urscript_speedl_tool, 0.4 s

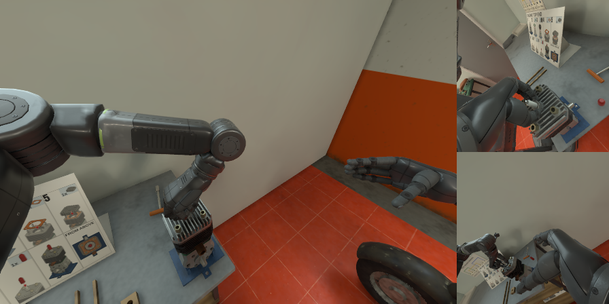R 302 268 252, -97 17 -14, -14 6 99, 96, tips 15 -12 123, 21 106 124, 4 106 125, -13 107 122, -28 104 102. L -108 384 259, 0 100 0, 90 0 43, 14, tips 16 -32 124, 24 -62 126, 6 -60 125, -10 -42 56, -22 -42 51. Base. Camera 639, 0 61 80, 100 0 0

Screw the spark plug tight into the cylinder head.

speedl(in_tool([0.000, 0.001, 0.001, 0.00, 0.00, 0.00]), a=5) # right
rq_move(0) # right
set_thumb([0.000, 0.000, 0.000]) # right
set_index([0.000, 0.000, 0.000]) # right
set_middle([0.000, 0.000, 0.000]) # right
set_ring([0.000, 0.000, 0.000]) # right
set_little([0.000, 0.000, 0.000]) # right
speedl(in_tool([0.002, -0.001, 0.000, 0.02, 0.00, -0.01]), a=5) # left
rq_move(253) # left
set_thumb([-0.004, 0.018, 0.008]) # left
set_index([0.002, -0.011, 0.004]) # left
set_middle([0.003, -0.006, 0.004]) # left
set_ring([0.000, 0.000, 0.000]) # left
set_little([0.000, 0.000, 0.000]) # left
set_base([0.000, 0.000, 0.000])
